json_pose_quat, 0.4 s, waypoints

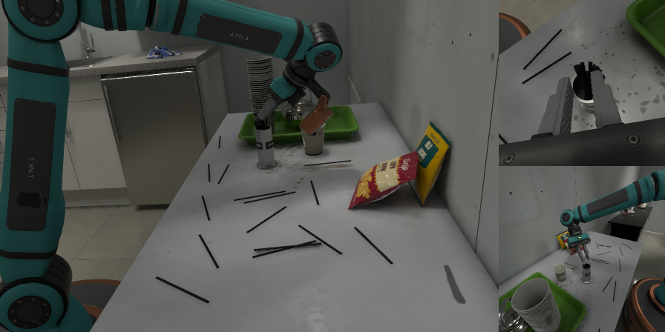R 416 511 150, -70 7 -71, 10 99 0, 20. Camera 857 -414 431, -44 81 -38, 89 44 -11
{"arm": {"position": [0.416, 0.511, 0.150], "rotation": [0.382, -0.048, -0.923, -0.020], "gripper": 0.020}}

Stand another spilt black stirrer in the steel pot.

{"arm": {"position": [0.421, 0.492, 0.156], "rotation": [0.346, -0.018, -0.938, -0.024], "gripper": 0.056}}
